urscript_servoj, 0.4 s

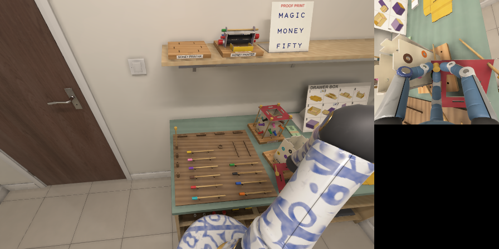R joints 45 29 3 128 -155 25 -31, 424 -394 918, 41 -60 -68, -60 38 -70, 13, tips 0 -17 147, 14 8 146, -9 5 147. Torso joints 533. Base. Head -2 43. Camera 23 149 1563, 73 -2 -68, -3 -100 0
servoj([0.7912, 0.5013, 0.0479, 2.2313, -2.7105, 0.4373, -0.5407])
rq_move(232)
set_thumb([0.000, -0.017, 0.147])
set_index([0.014, 0.008, 0.146])
set_middle([-0.009, 0.005, 0.147])
set_torso([0.533])
set_base([0.000, 0.000, 0.0000])
set_head([-0.0286, 0.7535])

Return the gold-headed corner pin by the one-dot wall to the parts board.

rq_move(255)
set_thumb([0.000, -0.006, 0.142])
set_index([0.002, 0.001, 0.140])
set_middle([0.003, -0.002, 0.139])
set_head([-0.0299, 0.7531])
